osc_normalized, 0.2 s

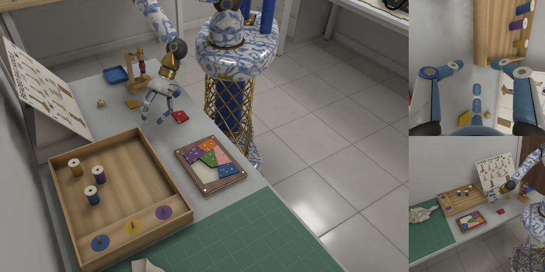R 488 -178 73, 62 -24 -74, 20 -87 45, 58, tips 0 -37 147, 32 19 147, -32 19 146. Base. Camera 1263 219 808, -69 -18 -70, -25 97 0

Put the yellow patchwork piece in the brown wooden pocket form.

[-0.224, -0.264, 0.005, 0.031, 0.245, -0.063, 0.18, 0.000, 0.000, 0.000, 0.000, 0.000, 0.000, 0.000, 0.000, 0.000, 0.000, 0.000, 0.000]
